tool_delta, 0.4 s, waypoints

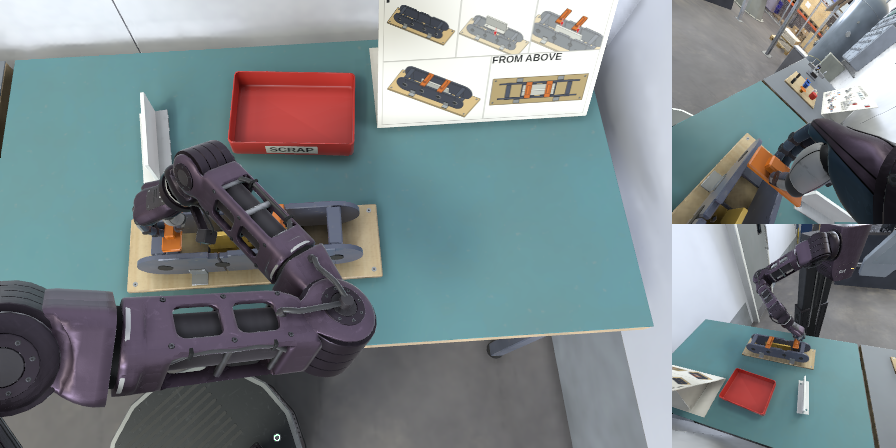R -267 837 294, 0 100 0, -100 0 -7, 11, tips 12 26 104, 19 50 105, 6 50 105, -9 36 47, -18 35 43. Base. Camera 1006, -1 94 34, 100 1 0

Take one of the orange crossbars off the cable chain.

R499604506499500500489t500519493i499492497m499489495r500501500l501499500 B500500500
